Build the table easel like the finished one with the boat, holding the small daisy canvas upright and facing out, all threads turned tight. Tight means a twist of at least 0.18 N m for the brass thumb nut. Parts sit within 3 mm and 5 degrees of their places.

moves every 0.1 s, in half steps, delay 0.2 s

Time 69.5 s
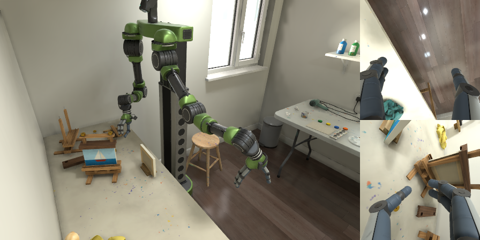C528 R408694566491560421467423446034t500474646i512525646m488525647e420663685 L585674435502600497600498510126t500575645i512426647m488426647e520624509

R507494483506440533500
R508494481507440532500
R511494481507440532500
R513492478508438530500
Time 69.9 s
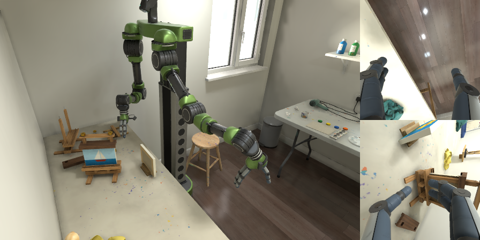C528 R409693562510563423510422438034t500474646i512525646m488525647e419664678 L585674435502600497600498510126t500575645i512426647m488426647e520624509

R517492475510438531500
R521492473511438530500
R524492473511440530500
R526492470511440530500
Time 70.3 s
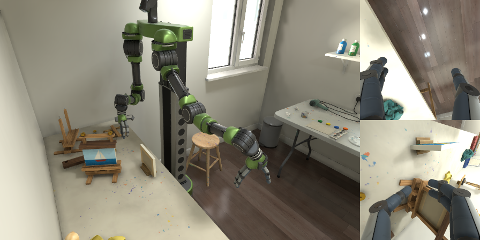C528 R412692558525570433547431445034t500474646i512525646m488525647e417665669 L585674435502600497600498510126t500575645i512426647m488426647e520624509

R530490467511440530500
R536490466512438528500
R540490464514438529500
R545488461514440529500
